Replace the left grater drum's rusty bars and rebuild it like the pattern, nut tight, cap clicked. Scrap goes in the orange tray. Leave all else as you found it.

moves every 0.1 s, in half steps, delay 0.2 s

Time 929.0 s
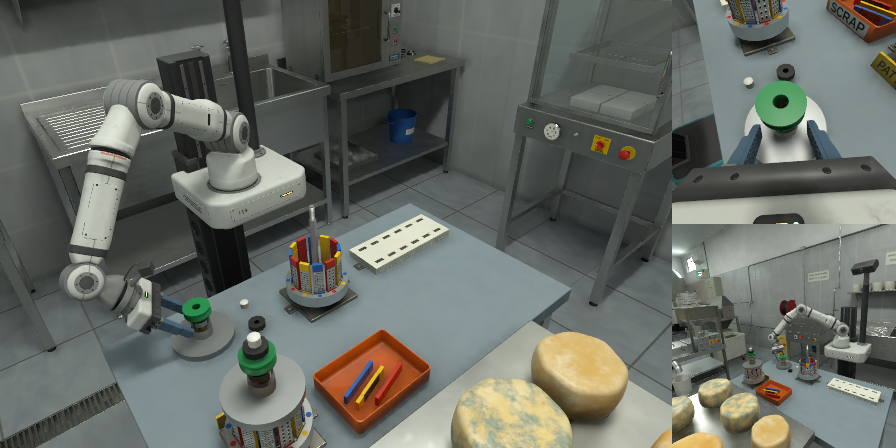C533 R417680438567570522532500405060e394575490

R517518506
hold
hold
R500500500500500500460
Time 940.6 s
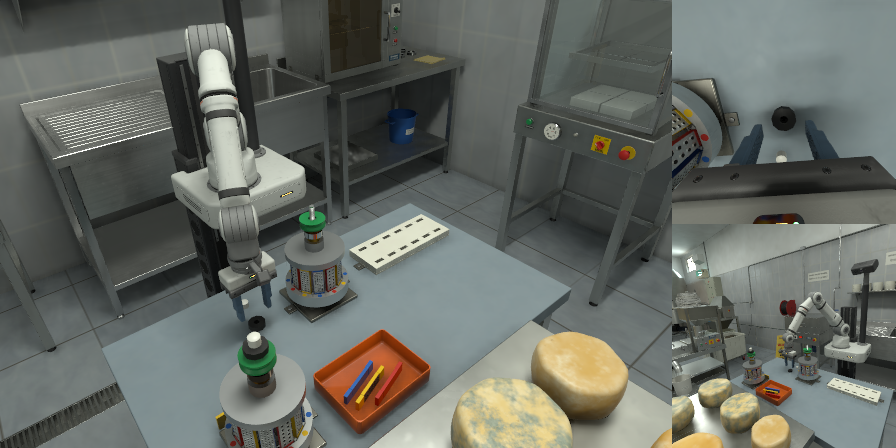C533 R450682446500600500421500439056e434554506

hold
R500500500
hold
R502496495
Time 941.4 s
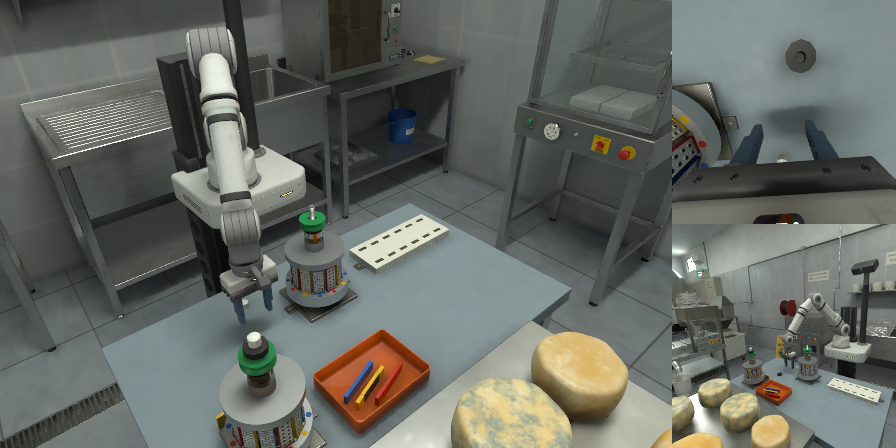C533 R450681443500600500421500439056e434555505

hold
R501500498
hold
hold
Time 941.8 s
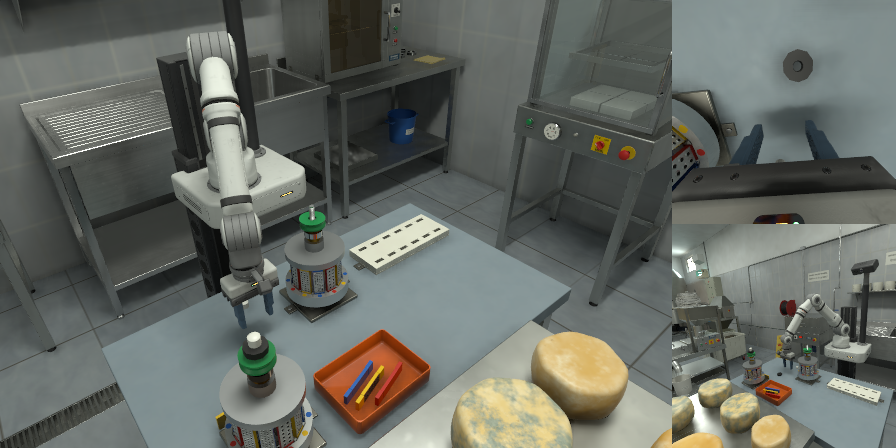C533 R451682442500600500421500439056e434556504

R506496481
R514492458
R522490442
R522490435
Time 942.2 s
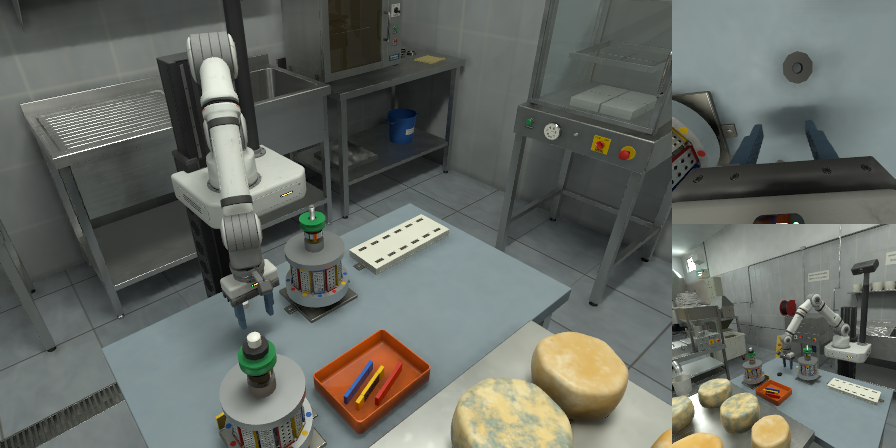C533 R452681439500600500421500439056e435558503

R521492439
R519498447
R513510466
R505518485
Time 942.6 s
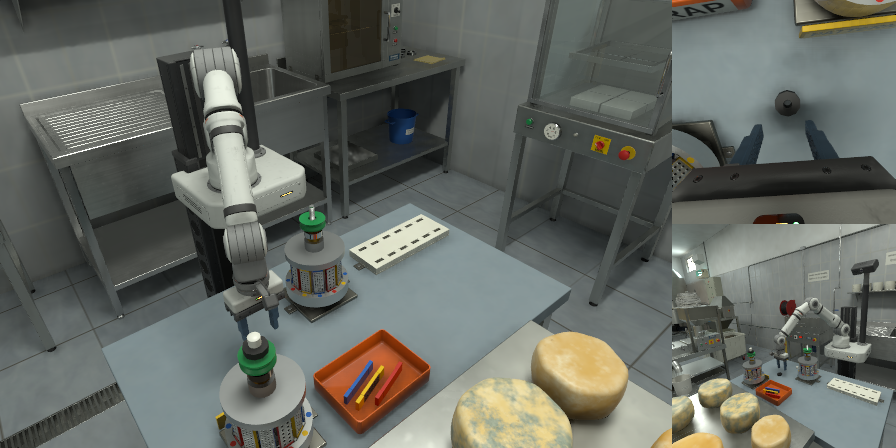C533 R456679426500600500421500439056e437565497

R500512496
R501504498
R500500500
hold
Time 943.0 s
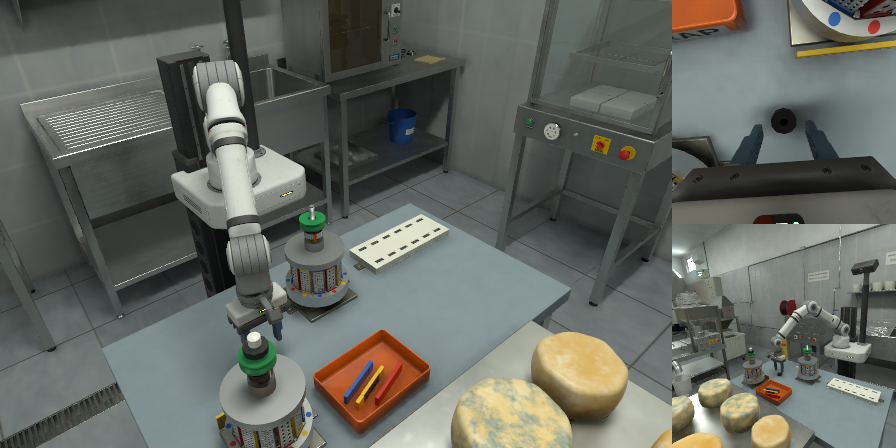C533 R458682423500600500421500439056e437568495

R499502502
R499514502
R498530504
R497538501
R498536499
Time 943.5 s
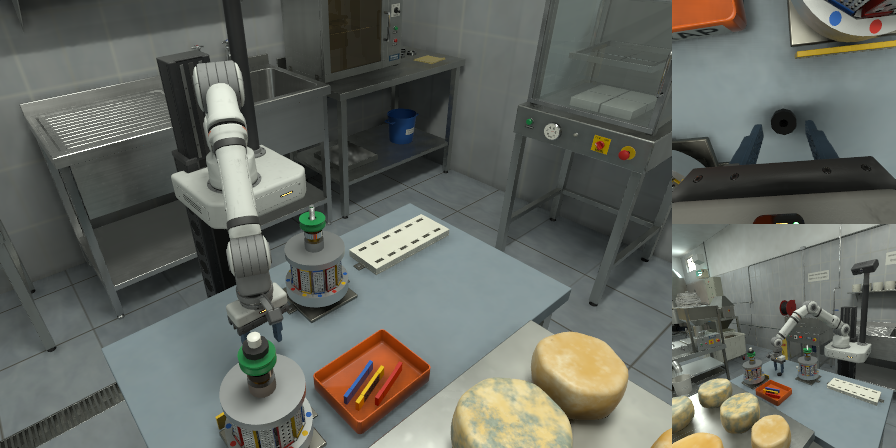C533 R458684423500600500421500439056e438570494

R500522500
hold
hold
R500498500500502500460
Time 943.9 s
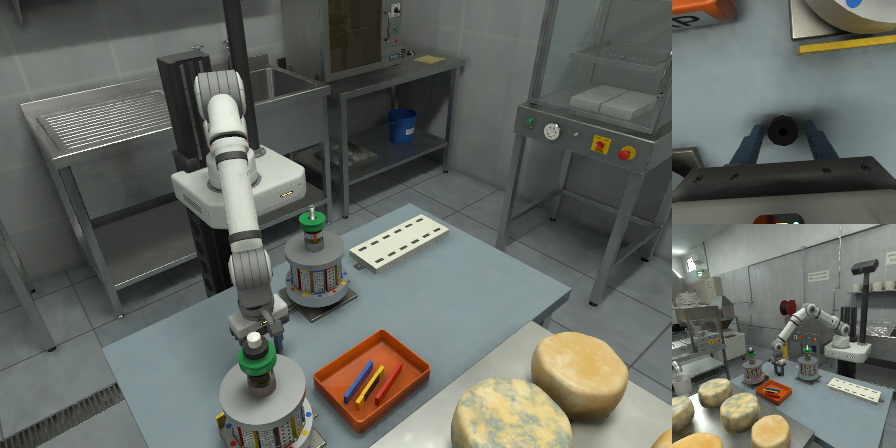C533 R457690423500600500421500439056e438573492

R500500500500502500460
R500500500500500500460
R500498500500500500460
R500498500500500500460
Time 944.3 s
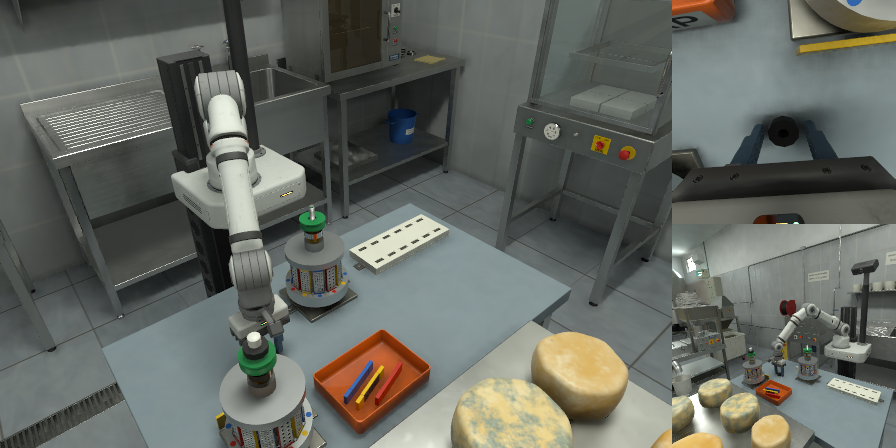C533 R457690423500600500420500440045e438573492

R500500500500500500461
hold
hold
R499472502500490500500
R500444504500478500500
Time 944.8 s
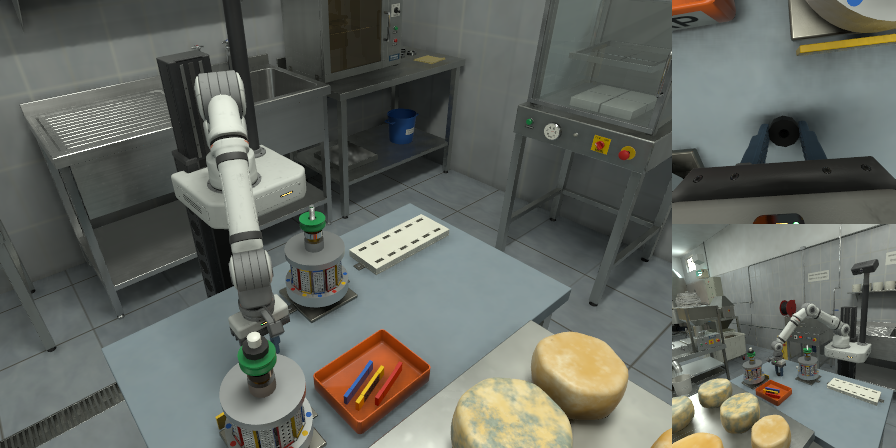C533 R457690423500600500420500440038e438573492

R507422514500456500500
R515414526501436498500
R520406538501424498500
R523402546500422500500
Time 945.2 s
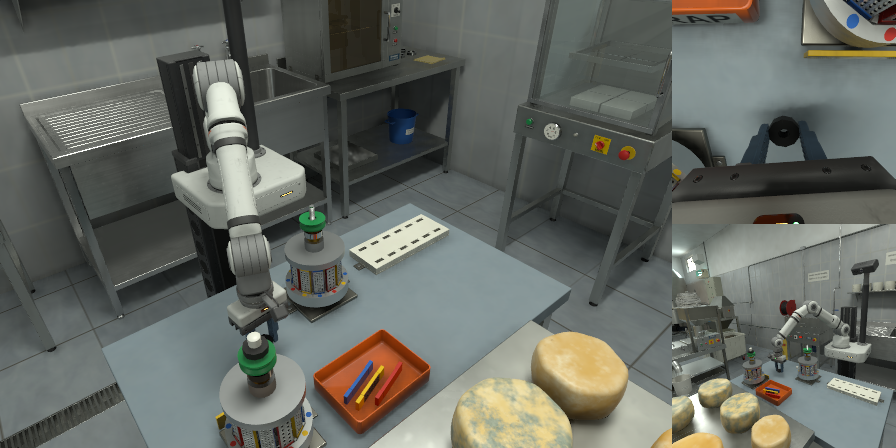C533 R458678425500600500437500423038e437563499

R527402552500422500500
R528406554500422500500
R528410556502422501500
R529412557503422499500
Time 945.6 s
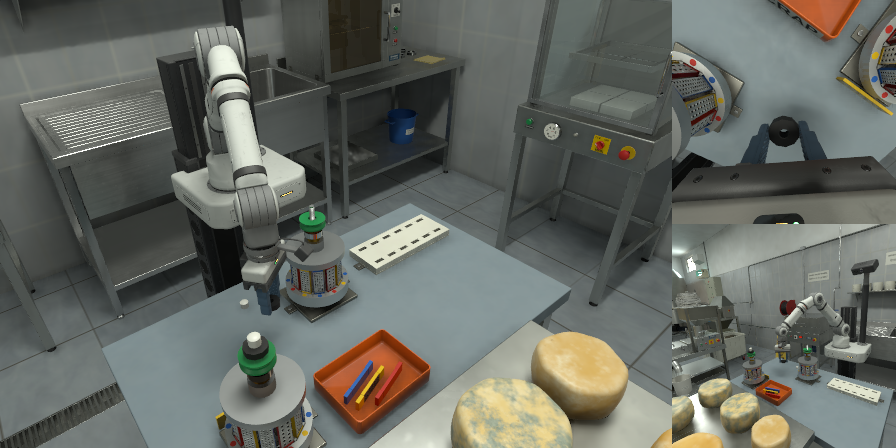C533 R464657435500600499489499401038e438549513

R531418558501422498500
R531424558500424500500
R531428558500424500500
R529434557503422499500
